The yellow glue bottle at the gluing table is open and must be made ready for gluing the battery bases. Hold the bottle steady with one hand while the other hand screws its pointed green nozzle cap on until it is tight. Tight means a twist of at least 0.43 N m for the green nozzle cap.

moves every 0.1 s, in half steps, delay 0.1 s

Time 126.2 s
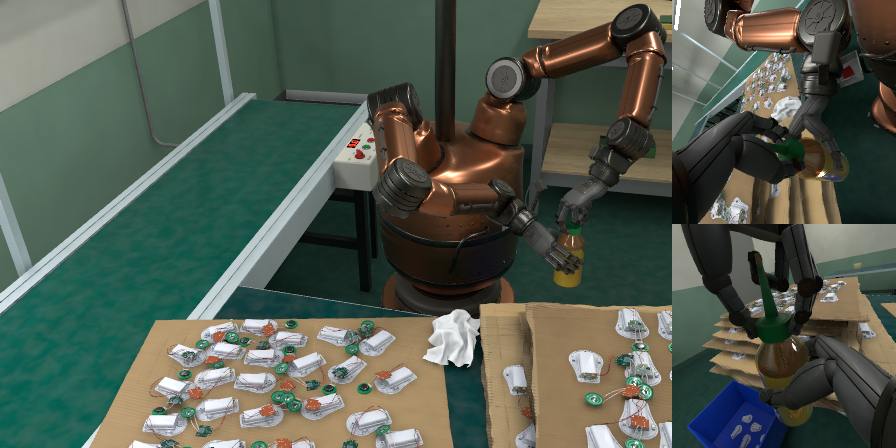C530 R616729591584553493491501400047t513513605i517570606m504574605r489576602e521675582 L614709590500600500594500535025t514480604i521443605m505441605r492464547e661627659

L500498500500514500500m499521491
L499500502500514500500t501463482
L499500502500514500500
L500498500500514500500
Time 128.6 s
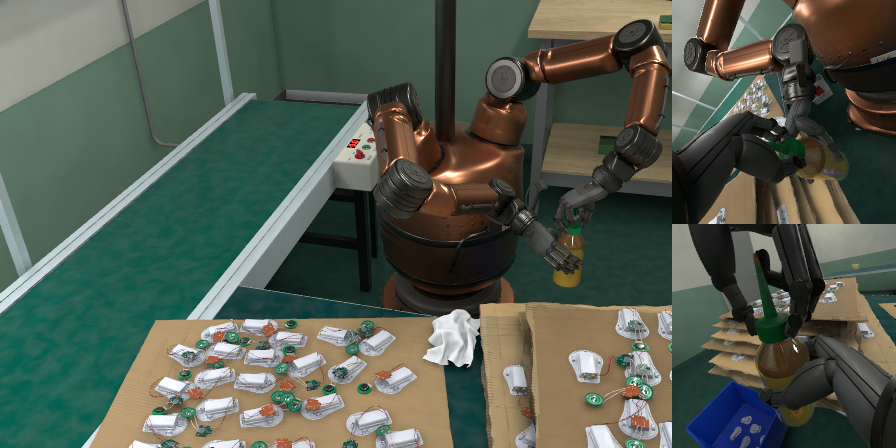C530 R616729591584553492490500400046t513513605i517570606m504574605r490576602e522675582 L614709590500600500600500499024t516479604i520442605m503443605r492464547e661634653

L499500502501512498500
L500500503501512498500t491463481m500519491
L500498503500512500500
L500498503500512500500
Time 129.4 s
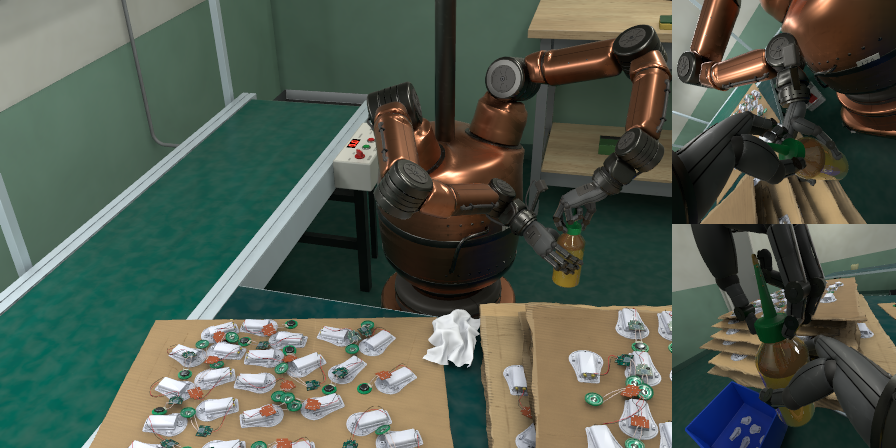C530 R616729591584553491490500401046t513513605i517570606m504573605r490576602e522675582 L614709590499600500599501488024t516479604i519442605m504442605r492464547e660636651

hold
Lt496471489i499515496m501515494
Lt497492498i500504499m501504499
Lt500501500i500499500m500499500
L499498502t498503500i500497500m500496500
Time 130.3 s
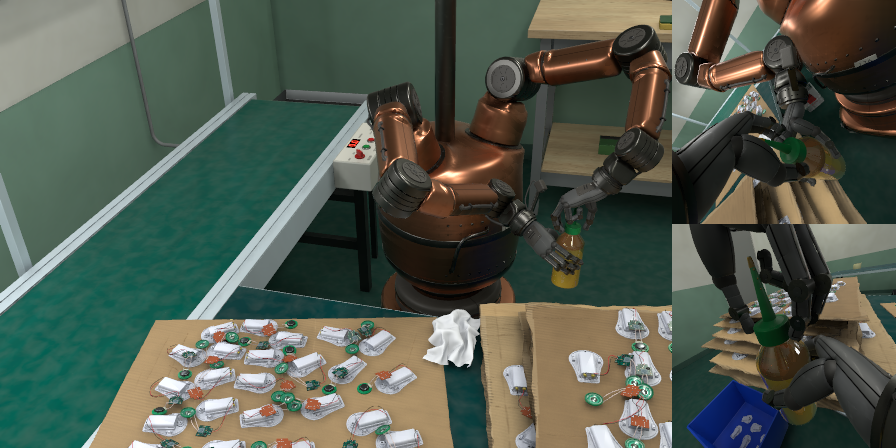C530 R616729591585553493491501400045t509514605i517570606m504573606r490577602e521675582 L614709590500600500599500487047t515490605i520431606m504431605r492465549e660636651

Lr500501505
hold
Rt505530493r500498500 Lt500499500r500501503
hold
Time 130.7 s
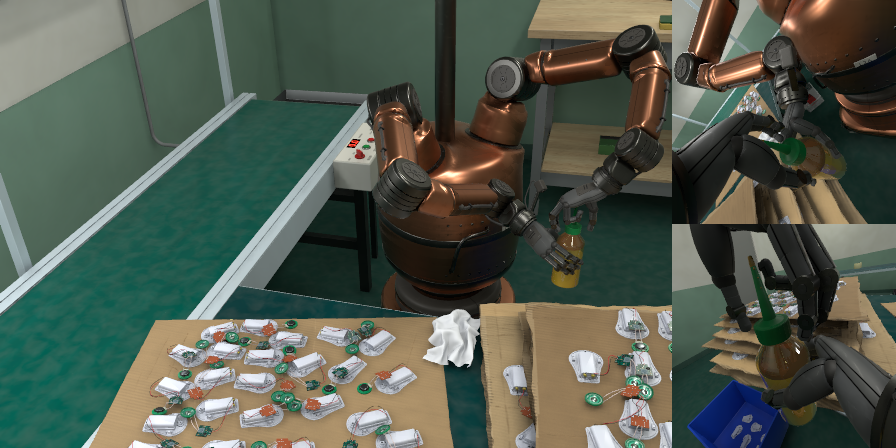C530 R616729591585553493491501400045t510513605i517570606m504573606r489576602e521675582 L614709590500600500599500486055t513495604i520427606m505427605r492466554e660636651

hold
hold
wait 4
L500472500
Rt505530493m499492499 L500444500
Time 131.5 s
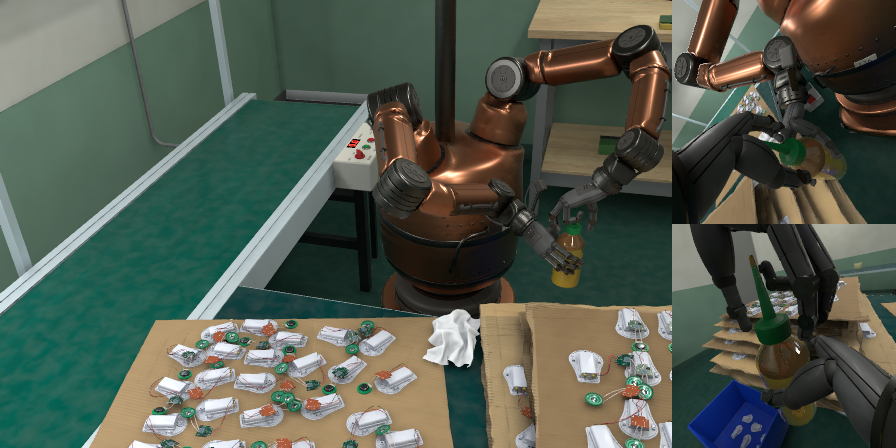C530 R616729591585553493492501400045t511514605i517570606m504573606r489576602e521675582 L614709590500600500599500486055t513494604i520427606m505427605r492466555e660636651

L500434503500492503500
L503438502500484510500
L508448503501476516500
L511458505500472520500
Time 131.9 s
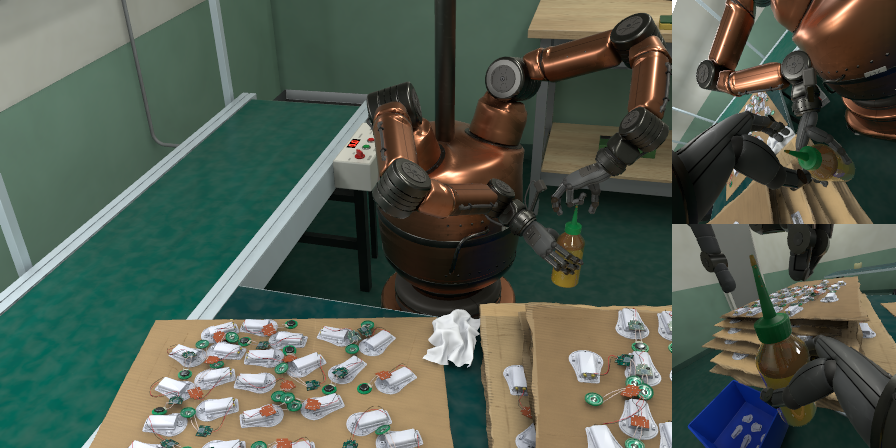C530 R616729591585553493492501400045t512514605i517570606m504573606r489576602e521675582 L614698590498600500600502490055t513494604i520427606m505427605r492466555e660630655

L517464510499470522500
R497496500 L524470515498470520500
R489482495 L528476515496468519500
R477468488 L532482518496468519500
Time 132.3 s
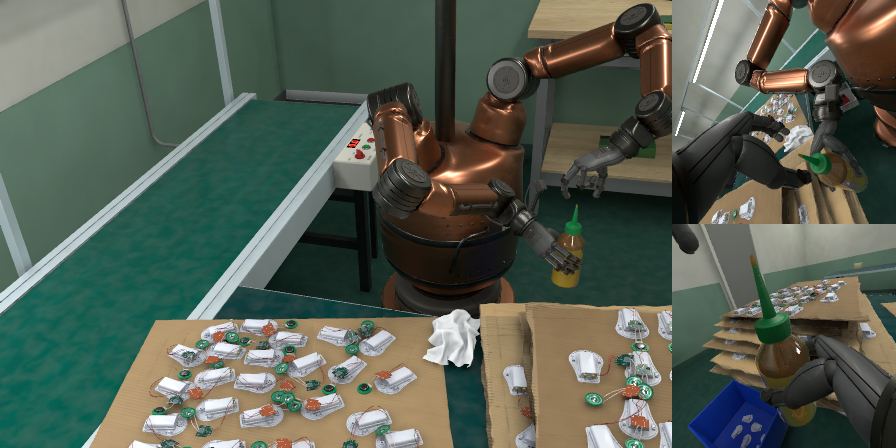C530 R616729591585553493492501400045t512514605i517570606m504573606r489576602e521675582 L617688592482598497597518514055t513494604i520427606m505427605r492466555e665627665

R459456475 L534488522495470521500
R444448465 L533490523493470520500
R430446457 L533494523492470519500
R420450450 L534496522492470519500
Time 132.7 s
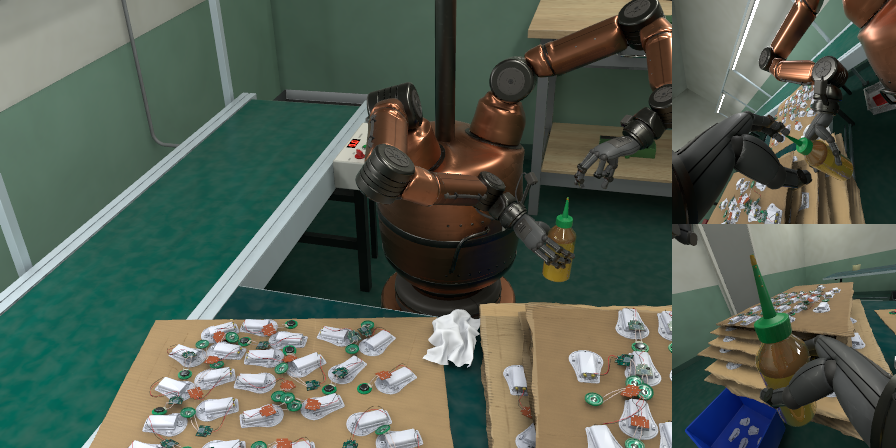C530 R608720586585553493491501400045t513514605i517570606m504573606r489576602e511664582 L624685596469594488588533535055t513494604i520427606m505427605r492466555e671627679

R414458445500506500500e402430538 L535498523490470517500
R412464447500512500500e412442543 L534500524488470516500
R411470449500518500500e426448545 L534502524487470518500
R408474449500522500500e435452547 L533504523487470518500
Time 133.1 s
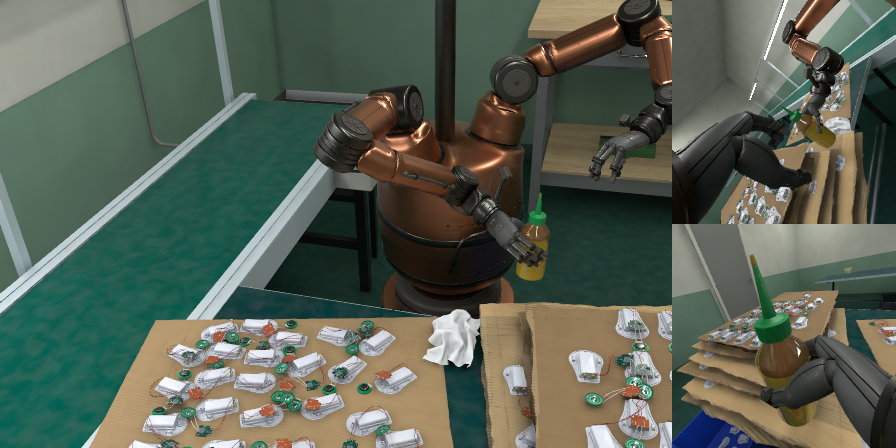C530 R590711575584553489487501401045t513514605i517570606m504573606r489576602e490649590 L631685600462589473573547550055t513494604i520427606m505427605r492466555e675631694

R406480450500524500500e441458548 L533504523487470515500
R403482450498524499500e447462550 L531504525485470514500
R402486454500524500500e450466553 L531506525483468513500
R401488456500524500500e455470552 L533506523483468513500
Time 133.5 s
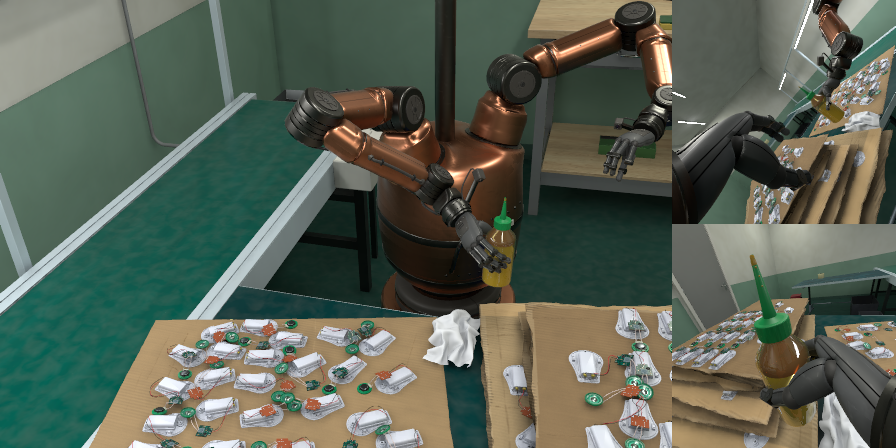C530 R572707565582553477472501404045t513514605i517570606m504573606r489576602e477639600 L638685604460581458557558558055t513494604i520427606m505427605r492466555e678640710

R400492458500524500500 L533506523482470512500
R400494461500524500500 L530506524483472510500
R398496464498526499500 L528506523484472508500
R396498467498526499500 L525504520485474507500
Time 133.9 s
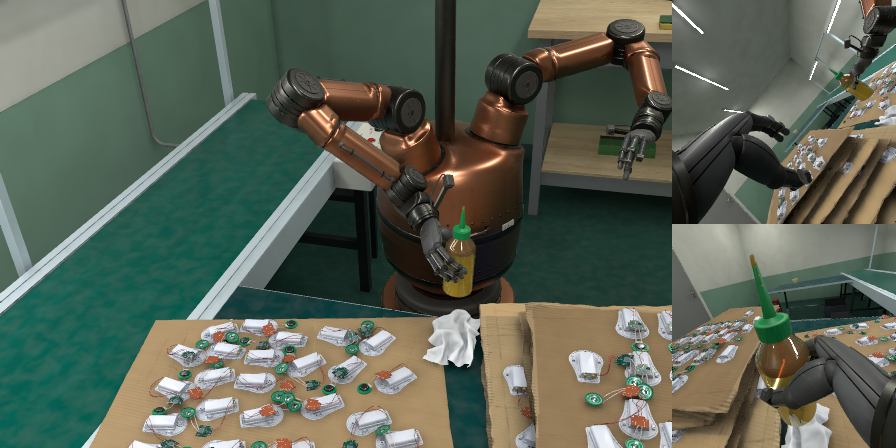C530 R548705554576552461454502411045t513514605i517570606m504573606r489576602e469633611 L646687609465570438535571561055t513494604i520427606m505427605r492466555e678655726

R396500470501524498500 L518504516487480505500
R397500473501524498500e473490545 L513504509489486505500
R394502476500524500500 L507502505
R393504477500524500500 L503500502
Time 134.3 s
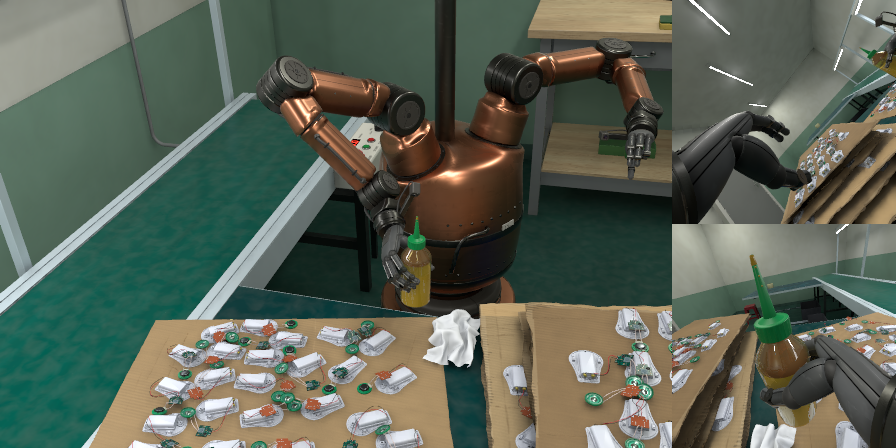C530 R525705547568551448438502421045t513514605i517570606m504573606r489576602e463629621 L650688612473562426522578558055t513494604i520427606m505427605r492466555e674669735

R394504480500524500500 L500498500500500500500
R394504483500524500500 L500500500
R394504486500524500500
R393504487498526499500
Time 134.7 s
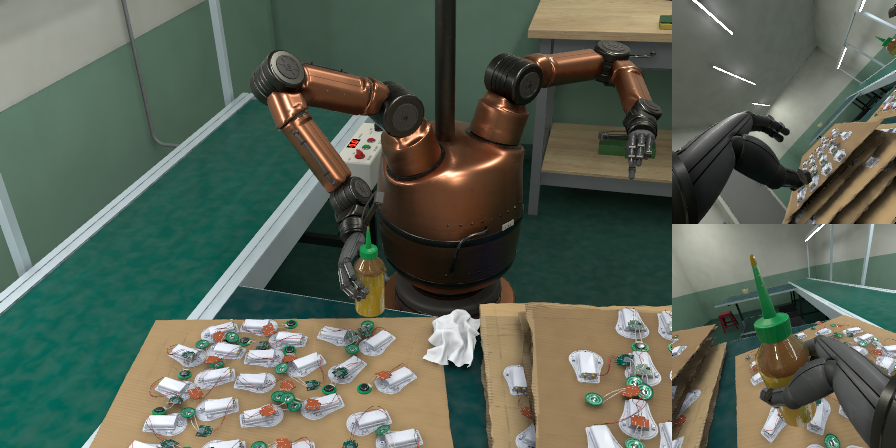C530 R501706543558551437425502433045t513514605i517570606m504573606r489576602e459628629 L651688612474562426521579558055t513494604i520427606m505427605r492466555e674670736

R392506489498526499500
R393508492500524500500e484512526
R392508496500524500500
R394508497500524500500
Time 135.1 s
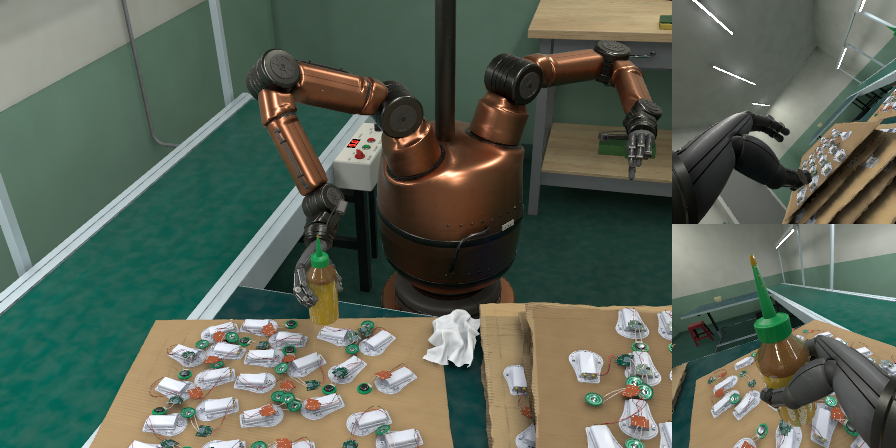C530 R478708540546551427414503448045t513514605i517570606m504573606r489576602e456630634 L651688612473562426521579558055t513494604i520427606m505427605r492466555e674670736

R392506499500524500500
R391508501500524500500
R392510504498526499500
R394510503498524499500
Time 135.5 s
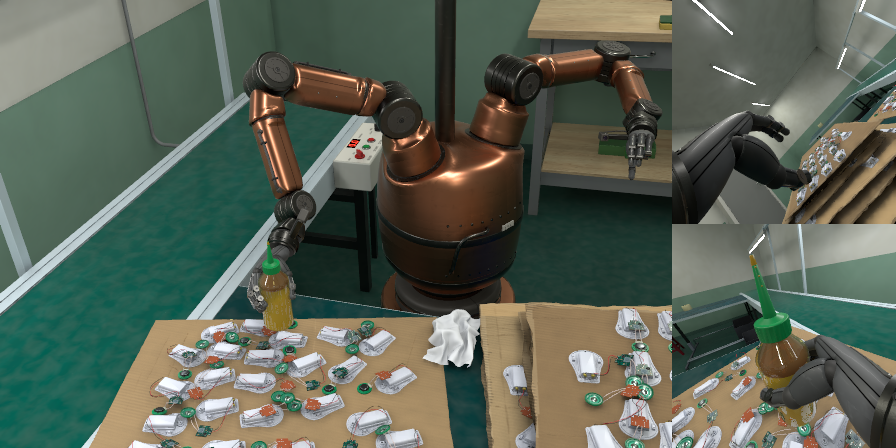C530 R457709540534550421408503462045t513514605i517570606m504573606r489576602e453632638 L651688612473562426521579558055t513494604i520427606m505427605r492466555e674670736

R393512505500524500500
R394512507500526500500
R394514510500524500500
R394514510500524500500
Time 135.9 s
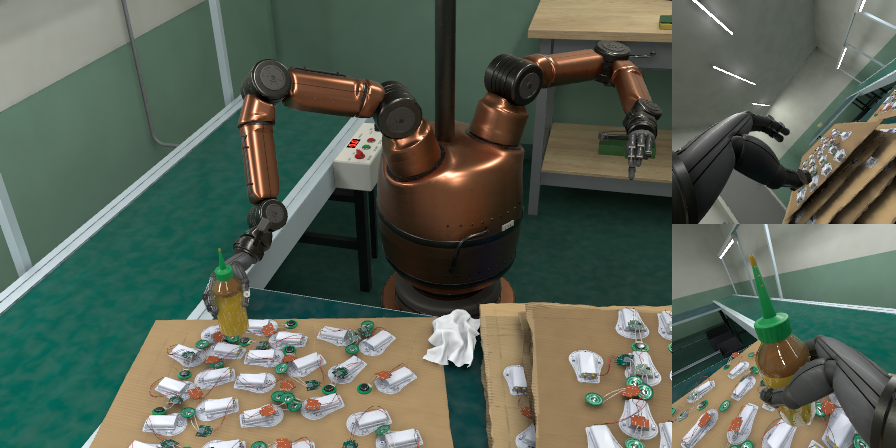C530 R430713541518550415402504482045t513514605i517570606m504573606r489576602e451636639 L651688612473562426521579558055t513494604i520427606m505427605r492466555e674670736

R395518513500524500500t503529493m500492498r499499500e487536501
R397520513498524499500
R398526515498526499500
R401530515499526502500
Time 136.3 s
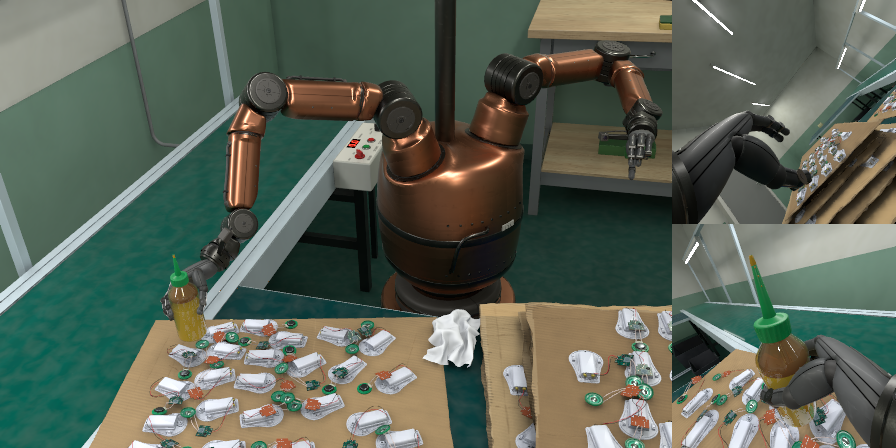C530 R407717543503549413400504499045t513514605i517570606m504573605r489576602e448644639 L651688612473562426521579558055t513494604i520427606m505427605r492466555e674670736

R412540513499524502500
R425548512500522500500
R447556509500518500500
R469558505500516500500
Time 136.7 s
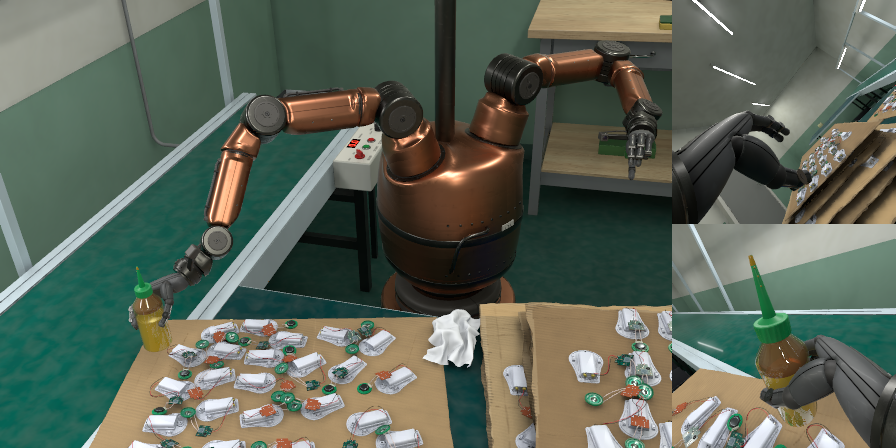C530 R387726546488549413401504516045t512514605i517570606m504573605r489576602e448656634 L651688612473562426521579558055t513494604i520427606m505427605r492466555e674670736

R486550502500512500500
R496538499
R499528502500502500500
R500520503
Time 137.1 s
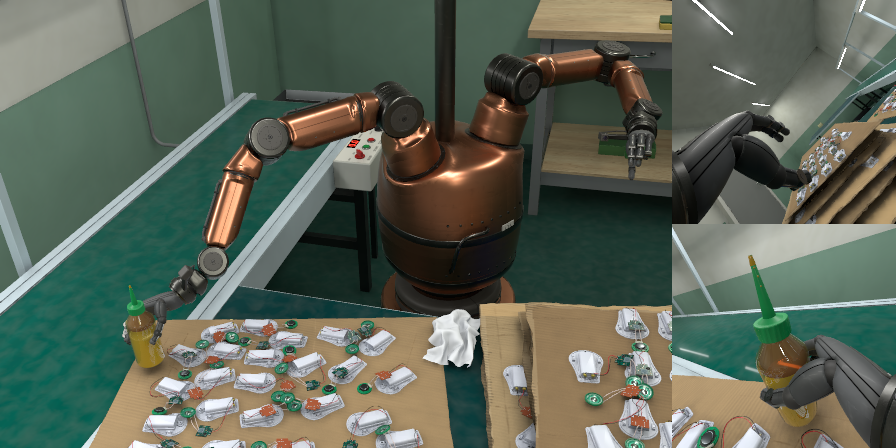C530 R383737547481548415403504524045t512514605i517570606m504573605r489576602e449667631 L651688612473562426521579558055t513494604i520427606m505427605r492466555e674670736

R502512501
R500508500
hold
hold
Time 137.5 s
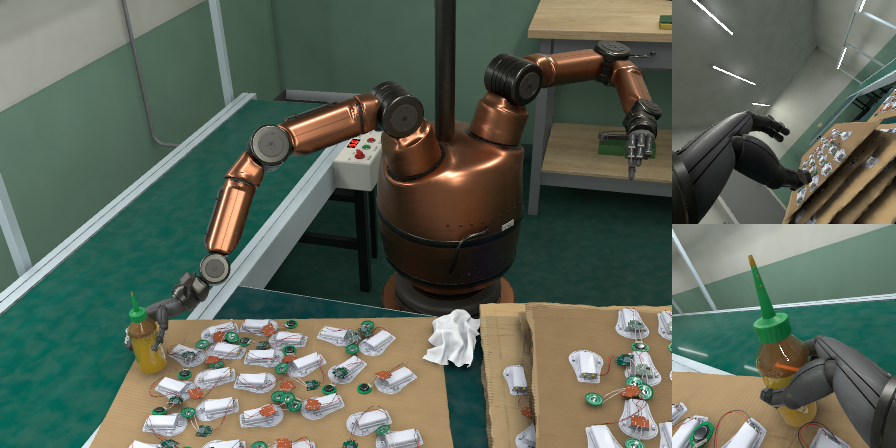C530 R383740547480548415403504525045t512514605i517570606m504573605r489576602e449670630 L651688612473562426521579558055t513494604i520427606m505427605r492466555e674670736

hold
R502500501
R502502501
R502504501
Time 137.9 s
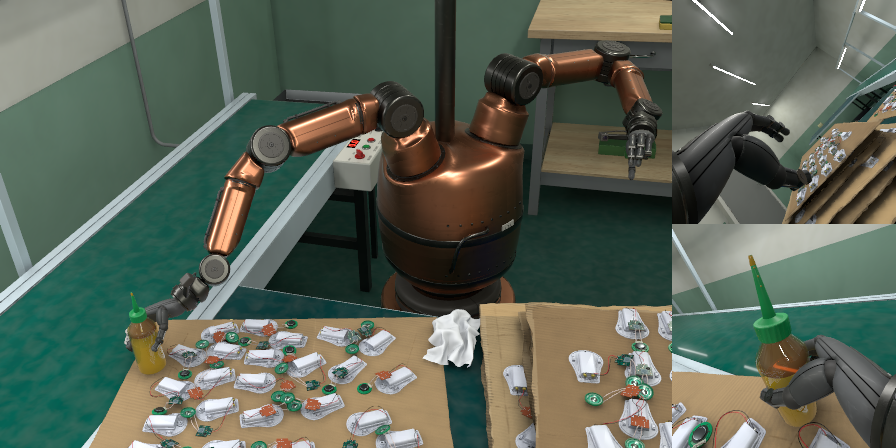C530 R383740547480548415403504525045t512514605i517570606m504573605r489576602e449670630 L651688612473562426521579558055t513494604i520427606m505427605r492466555e674670736

R500498500
R500498500
hold
hold
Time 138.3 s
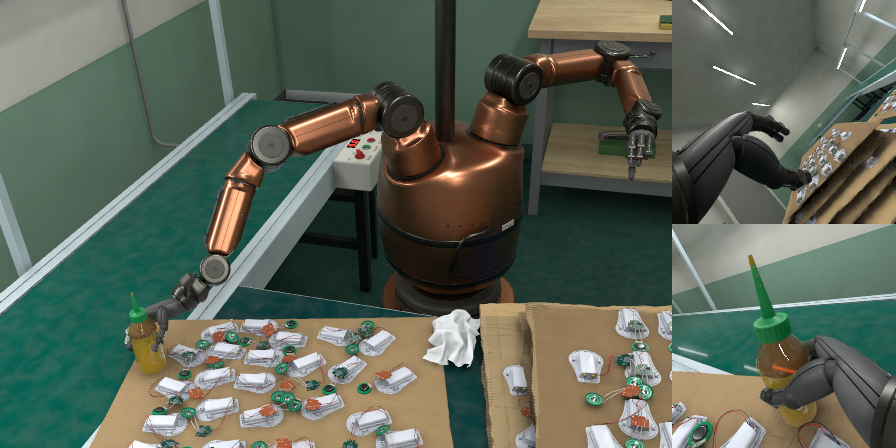C530 R383741547480549415403504525045t512514605i517570606m504573605r489577602e449670630 L651688612473562426521579558055t513494604i520427606m505427605r492466555e674670736

hold
Rt503529493r501499499
Rt502525495i500487500m499493499
Rt501511499i500494500m500497500r500499500
Rt500499500i500501500m500501500r499501501
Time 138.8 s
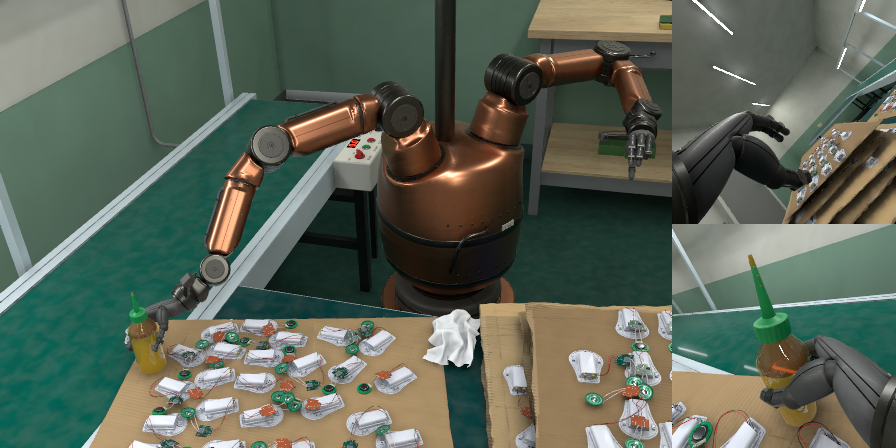C530 R383741547480549415403504525045t512514605i517570606m504573605r489577601e449670630 L651688612473562426521579558055t513494604i520427606m505427605r492466555e674670736

Rt500497500i500502500m500503500r499503501
R502500501t500496500i500504500m500505500r500505500
Rt501483500i500515499m500514500r500509500
Rt501475496i500518497m500514500r501508500
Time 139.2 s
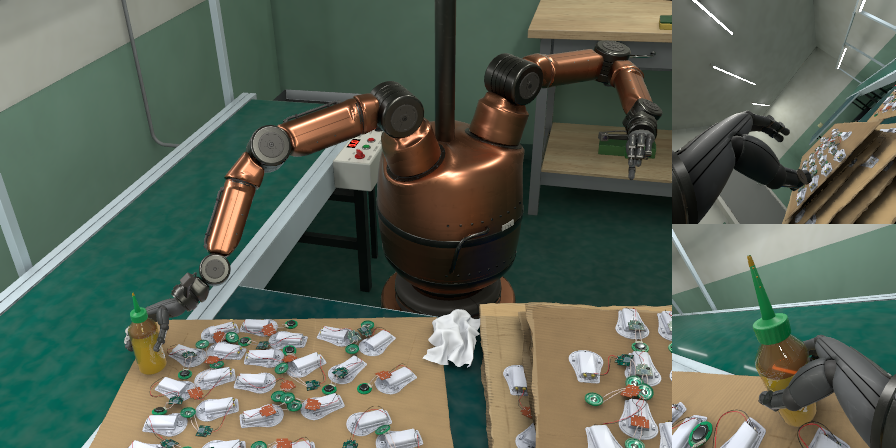C530 R383741547480549415403504525052t512510605i518573606m504576605r488579602e449670630 L651688612473562426521579558055t513494604i520427606m505427605r492466555e674670736

Rt501482497i500513497r501506500
Rt500493498i500504499r501505500
hold
Ri500502499r500502500
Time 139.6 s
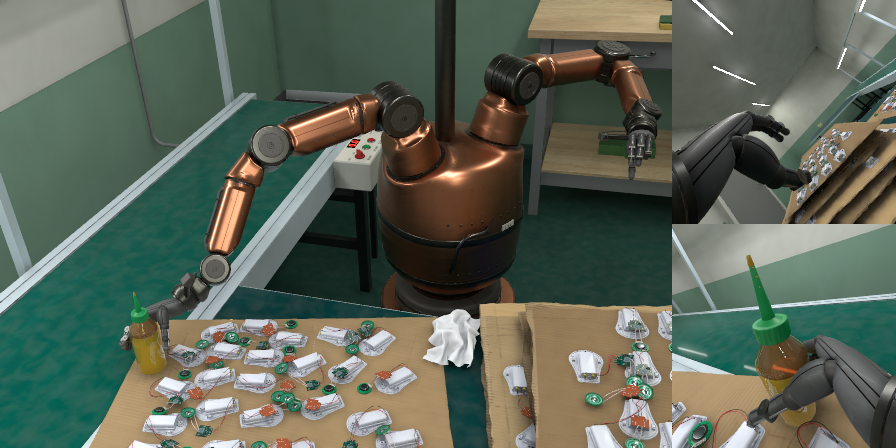C530 R383741547480549415403504525080t513489603i518588605m504590605r489588602e449670630 L651688612473562426521579558055t513494604i520427606m505427605r492466555e674670736

hold
Ri500499500
Ri500499500
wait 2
R499498502
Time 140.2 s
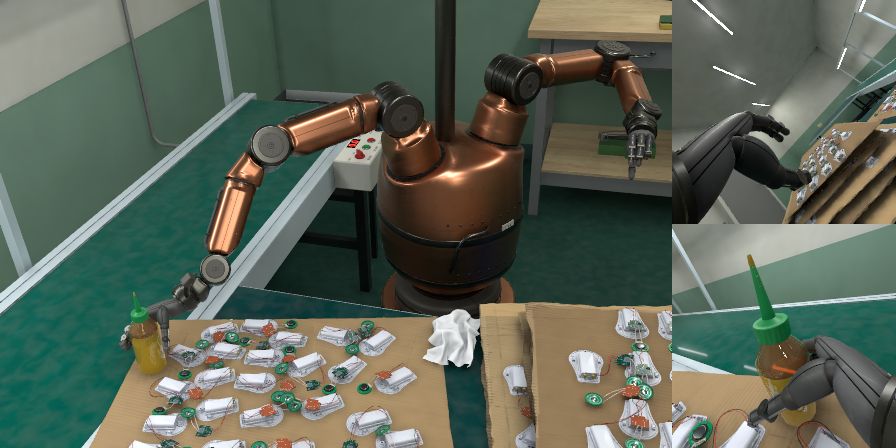C530 R383741547481549415403504525080t512489603i518589604m504590605r489590602e449670630 L651688612473562426521579558055t513494604i520427606m505427605r492466555e674670736

R502492511
R507484527
R509470549
R515460565
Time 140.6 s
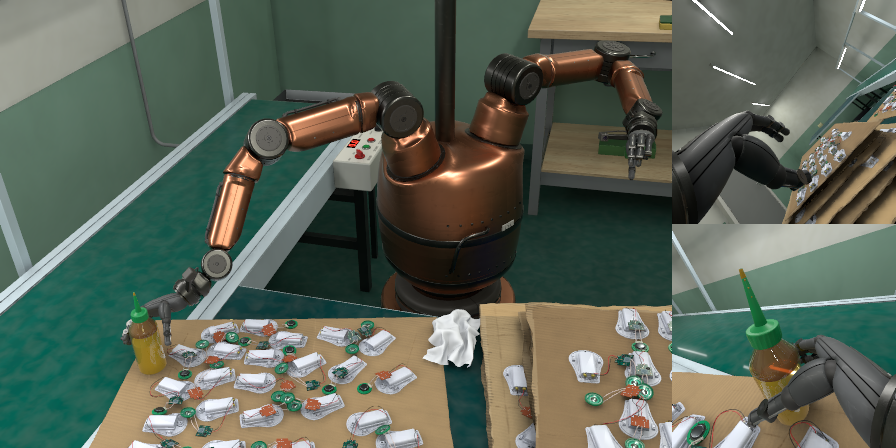C530 R384738551480549415403504525080t512489603i518589604m504590605r489590602e448667633 L651688612473562426521579558055t513494604i520427606m505427605r492466555e674670736

R518454574
R519452580
R516456573
R515462562
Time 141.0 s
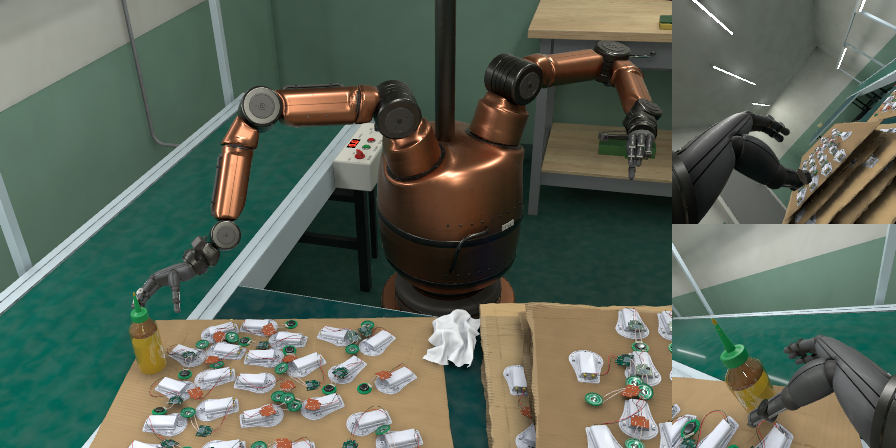C530 R388729568480549415403504525080t512489603i518589604m504590605r489590602e445652645 L651688612473562426521579558055t513494604i520427606m505427605r492466555e674670736

R511470550
R509474539
R506484522
hold
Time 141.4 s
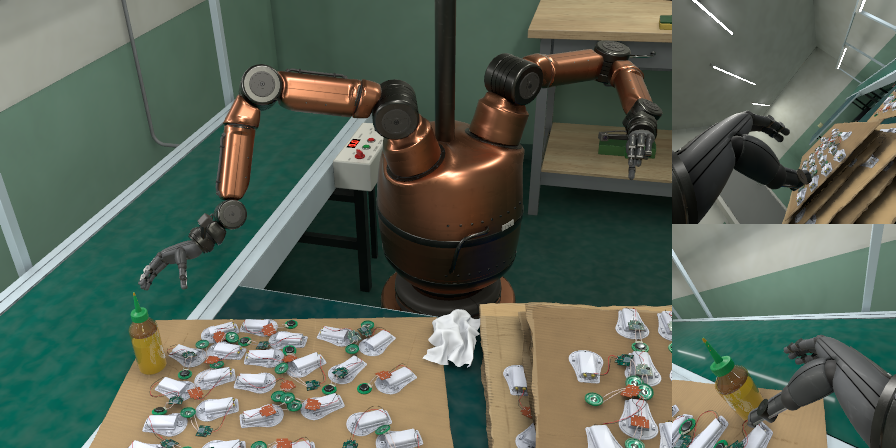C530 R390722577480548415403504525080t512489603i518589604m504590605r489590602e446642653 L651688612473562426521579558055t513494604i520427606m505427605r492466555e674670736

R499500502
hold
hold
hold
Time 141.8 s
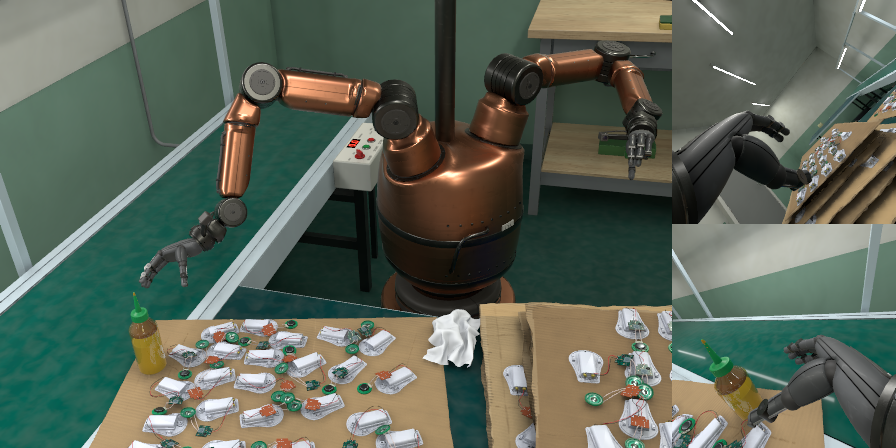C530 R390722578480548415403504525080t512489603i518589604m504590605r489590602e446641654 L651688612473562426521579558055t513494604i520427606m505427605r492466555e674670736

hold
hold
hold
hold
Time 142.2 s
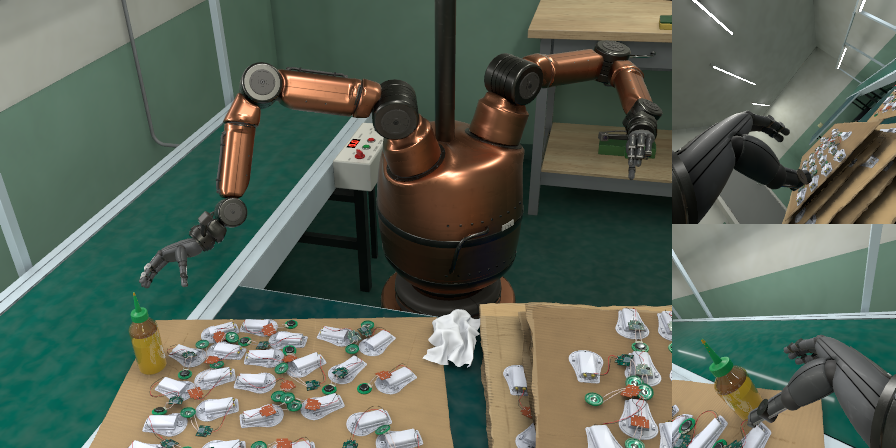C530 R390722578480548415403504525080t512489603i518589604m504590605r489590602e446641654 L651688612473562426521579558055t513494604i520427606m505427605r492466555e674670736

hold
hold
hold
hold
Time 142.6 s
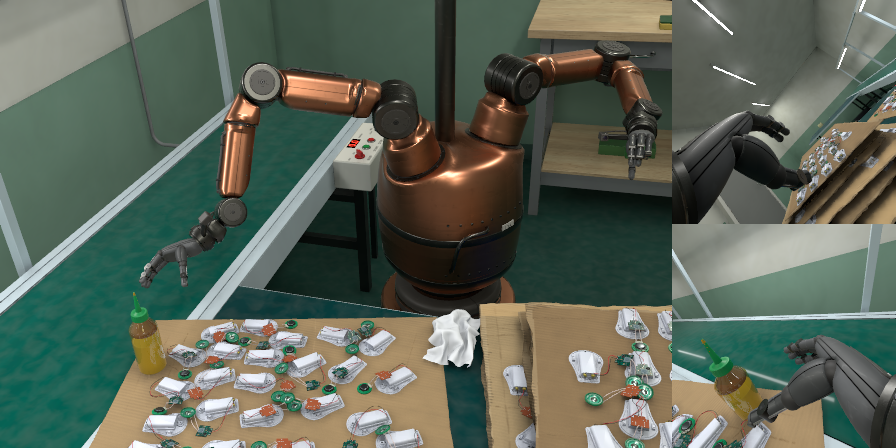C530 R390722578480548415403504525080t512489603i518589604m504590605r489590602e446641654 L651688612473562426521579558055t513494604i520427606m505427605r492466555e674670736

done
